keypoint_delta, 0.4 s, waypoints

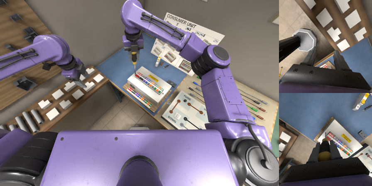R -31 394 419, -1 100 0, 99 1 16, 30. L -302 432 287, 0 100 1, 0 -1 100, 56. Base. Head 0 64. Camera 619, 0 90 44, 100 0 0

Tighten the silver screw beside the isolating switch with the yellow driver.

R501502500540500489458500510 L500500500 B500500500
